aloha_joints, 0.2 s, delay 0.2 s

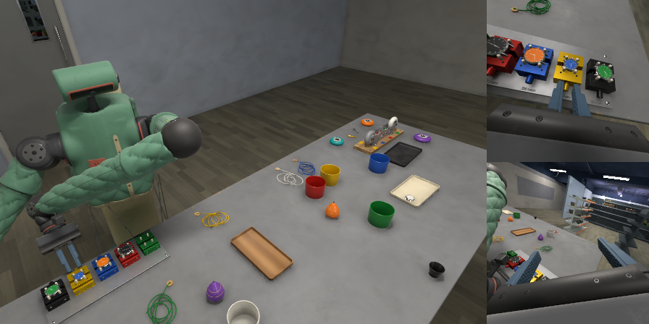R joints 32 42 13 134 -97 68 -24, 623 -314 295, 68 73 -7, 68 -59 44, 110. L joints 112 3 -108 122 -115 100 135, 592 -152 33, 72 22 -66, 29 -96 -1, 17. Torso joints 483. Base. Camera 1350 103 768, -78 33 -54, 41 91 -4
[1.958, 0.059, -1.880, 2.131, -2.005, 1.737, 2.350, 0.16, 0.558, 0.733, 0.229, 2.338, -1.691, 1.193, -0.415, 1.00, 0.483, 0.000, 0.000, 0.000]

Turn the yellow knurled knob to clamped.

[1.953, 0.074, -1.887, 2.153, -2.024, 1.731, 2.363, 0.14, 0.560, 0.733, 0.226, 2.339, -1.693, 1.193, -0.412, 1.00, 0.483, 0.000, 0.000, -0.001]
